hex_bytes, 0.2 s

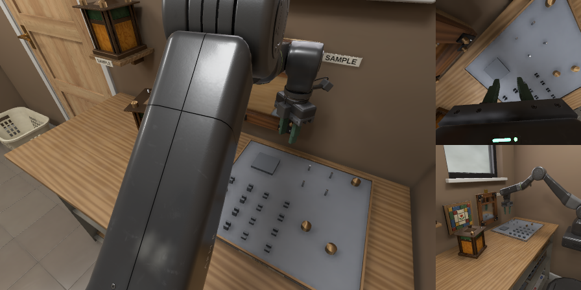R 197 422 523, -1 100 0, 40 0 -92, 38. Base. Camera 596, -2 66 75, 100 3 0

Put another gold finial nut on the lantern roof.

A1D9BB8E57F1809526A7F800800800
